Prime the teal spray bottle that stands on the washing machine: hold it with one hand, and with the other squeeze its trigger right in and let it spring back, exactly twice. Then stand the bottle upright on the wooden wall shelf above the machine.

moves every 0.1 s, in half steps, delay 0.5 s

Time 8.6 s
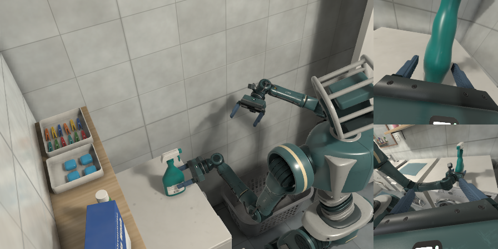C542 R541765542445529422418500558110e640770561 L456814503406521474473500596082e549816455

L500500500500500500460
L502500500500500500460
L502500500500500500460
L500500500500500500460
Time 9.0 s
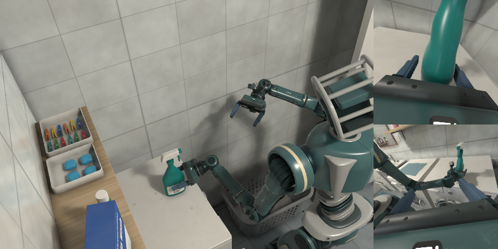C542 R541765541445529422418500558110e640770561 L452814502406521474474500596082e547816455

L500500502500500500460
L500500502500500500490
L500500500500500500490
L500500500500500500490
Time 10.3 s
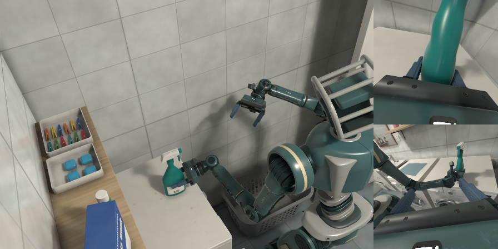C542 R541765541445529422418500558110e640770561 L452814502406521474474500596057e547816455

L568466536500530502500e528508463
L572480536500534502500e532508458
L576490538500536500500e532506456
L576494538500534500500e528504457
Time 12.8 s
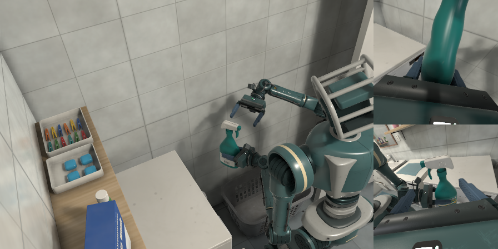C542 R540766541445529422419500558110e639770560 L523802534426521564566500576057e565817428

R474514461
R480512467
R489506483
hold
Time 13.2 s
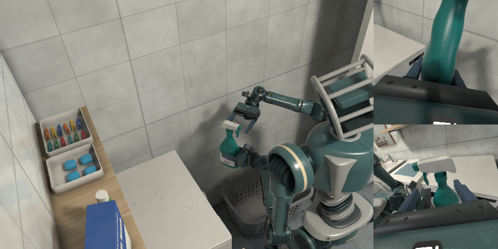C542 R531771530445529422418500558082e632772555 L523802535427521565566500575057e564817428

R500500500
hold
R500500500500500500460
R502498500500500500460
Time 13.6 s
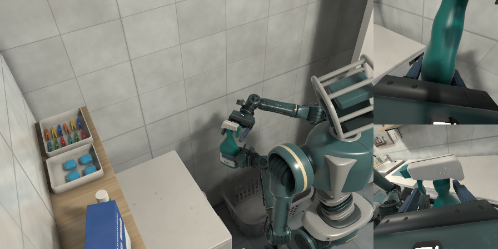C542 R525774523445529422418500558082e628773552 L523802534427521565566500575057e564817428

R502498500500500500460
R502500500500500500465
hold
hold
hold
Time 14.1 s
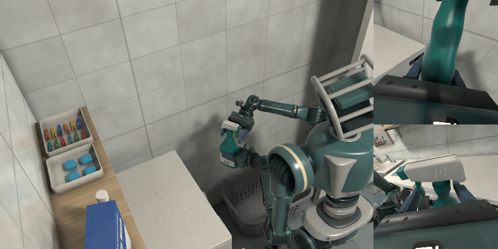C542 R525774523445529422418500558074e628773552 L523802534427521565566500575057e564817428

hold
R502500496500498498530
hold
hold
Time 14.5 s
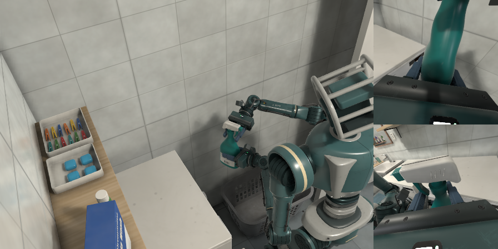C542 R525774523444529422419499558050e628774552 L523802534426520565566501575057e564817428

R502498500 L502494500502500502500
hold
hold
R500500500500500500460
R500500500500500500460
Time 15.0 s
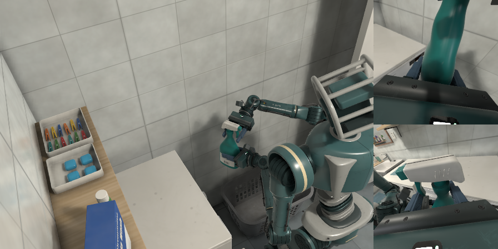C542 R525774523445530422418499558070e628773552 L523802534427521565566500575056e564817428

R502500498500500500460
R502500498500500500466
hold
hold
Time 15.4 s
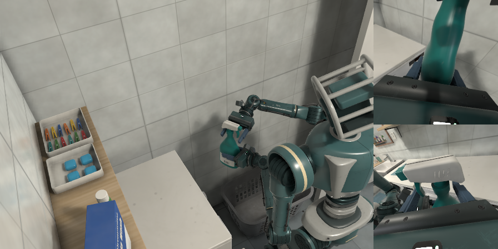C542 R525774523445530422418500558080e628773552 L523802535427521565566500575056e564817428

hold
hold
R502500496498500498534
hold
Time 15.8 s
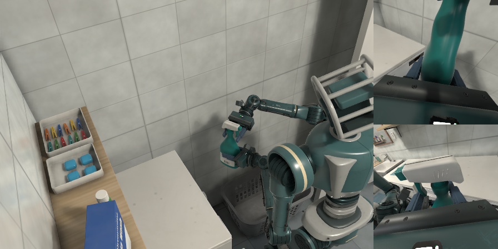C542 R525774523444530422418499558051e628773552 L523802534427520565566500575056e565817428

hold
hold
hold
hold
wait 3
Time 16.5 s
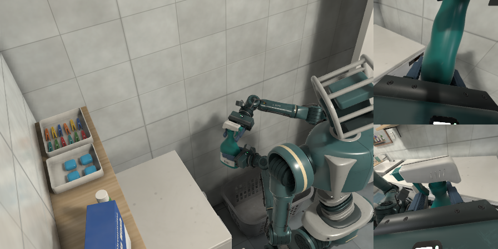C542 R525774523444530422419499558051e628773552 L523802534427520565566500575056e564817428

hold
R509494511
R521488527
R534482546
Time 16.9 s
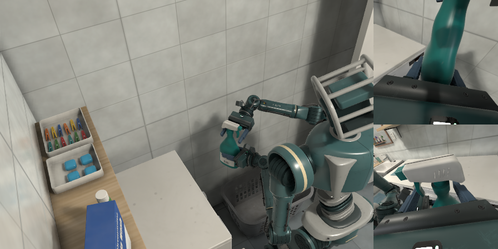C542 R525774523445530422419500558084e628773552 L523802535427521565566500575056e564817428

R541478556
R543476558
R543478558
R539480554
R534482546
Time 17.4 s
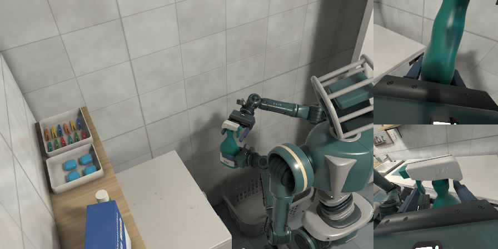C542 R528773527445530422419500558084e632773555 L523802535427521565566500575056e564817428

R524486531
hold
hold
hold
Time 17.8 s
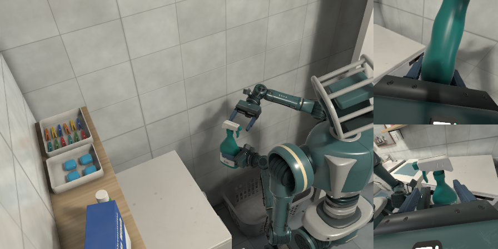C542 R537768540445530422419500558084e638770560 L523802534427521565566500575056e564817428

R500500500
L498494496500498500500
L489478481500486500500
L480460465500472500500
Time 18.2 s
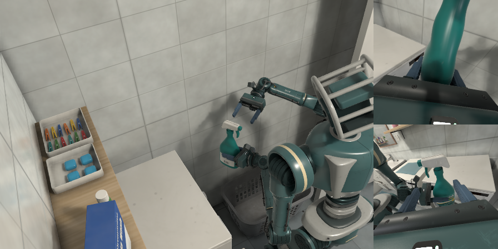C542 R541766545445530422418500558084e640769561 L523802535427521565566500575056e564817428

L474450455500464502500e518508535
L472448452500464502500e498506538
L471444450502462502500e492506546
L471444450502462502500e491504550
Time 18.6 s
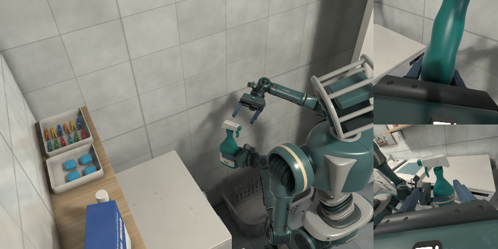C542 R541766545445530422418500558084e639769561 L522801533424521561563500578056e566817429

L471442448500462502500e487504555
L471442446500462500500e491502560
L471440444500462500500
L471438444500462502500
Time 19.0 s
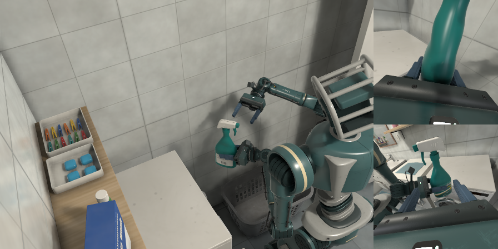C542 R541766545445530422418500558084e639769561 L515790523410521538539500592056e568818437

L469434440500460502500
L469432438500462502500
L467428436500464502500
L465424432500464502500e476476581
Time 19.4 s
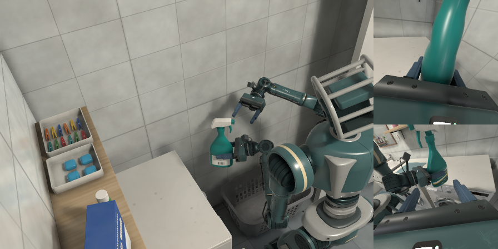C542 R541766545445530422418500558084e639769561 L508778511403521511512500599056e566819450

L463420432500466500500e493466592
L463418432500470502500e481460587
L463418432500474502500e450456575
L461418434500478502500
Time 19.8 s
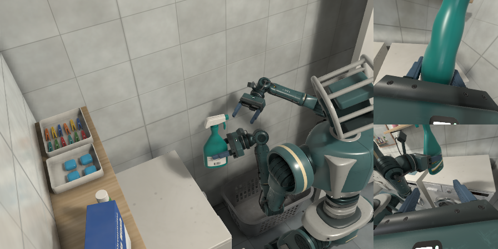C542 R541766545445530422419500558084e639769561 L501764497404521483482500598056e563816466

L461418436500484502500
L461416436500488504500
L461416436498492504500
L459416440498496502500
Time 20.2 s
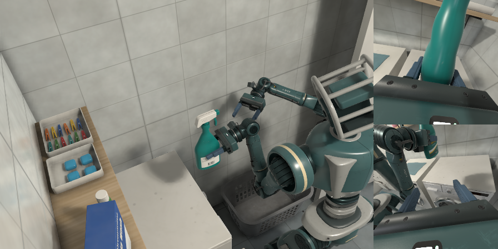C542 R541766545445530422419500558084e639769561 L493748481411522460459500591056e557807485

L457414440500500502500e415418526
R502500500 L455414440500504504500
L453416443498508504500
L451414445498510504500
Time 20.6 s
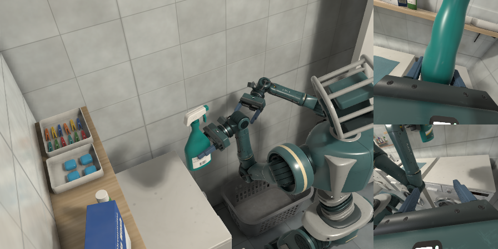C542 R541766545445530422419500558084e639769561 L484731466416522451449500586056e541794496

L450418451498512504500
L452426457498512504500
L456434466498512504500
L457440472498512502500e461434478
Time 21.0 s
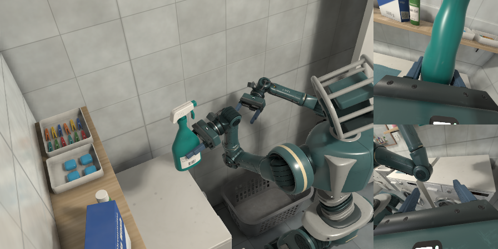C542 R541766545445530422419500558084e639769561 L474714452415522452450500587056e524774501

L461452480498510502500
L467460486500508504500
L482474497
L496486502498502502500
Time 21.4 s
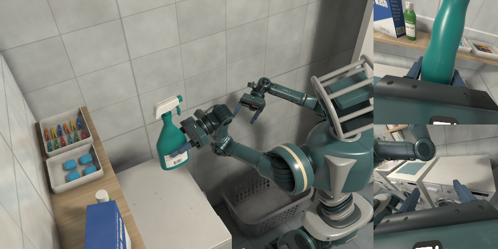C542 R541766545445530422419500558084e639769561 L464700442412522458457500590056e513755499

hold
hold
hold
hold
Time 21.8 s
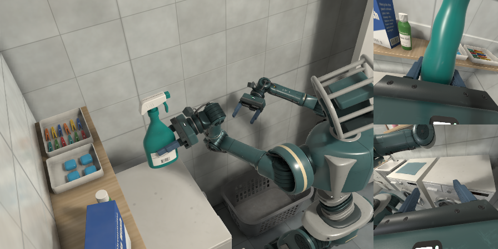C542 R541766545445530422419500558084e640769561 L457693438410522463462499593056e508746496

hold
L504496502
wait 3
L483498487
L463500474
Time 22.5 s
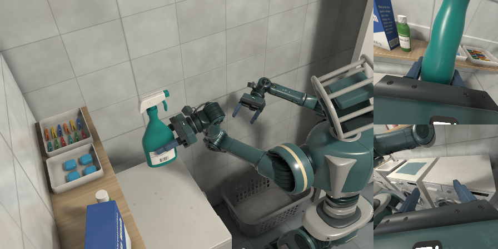C542 R541766545445530422418500558084e639769561 L457692439409521463462500593056e508746496

L448504463
L442506461500500502500
L436506457
L434504455
L432504456e474496461
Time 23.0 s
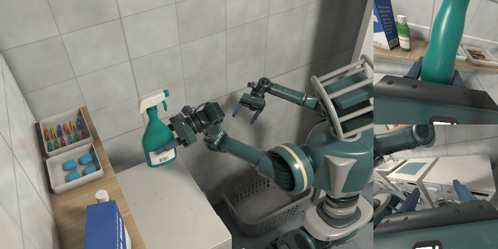C542 R541766545445530422418500558084e639769561 L455692437409521463462500593056e507746494

L432504460e476496461
L428504462e476492459
L426502464
L430502468500500502500
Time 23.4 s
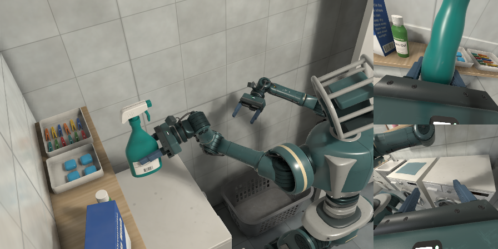C542 R541766545445530422419500558084e640769561 L441694428409521463462500593056e502744488

L433498470
L441498475
L447500477
L459504482
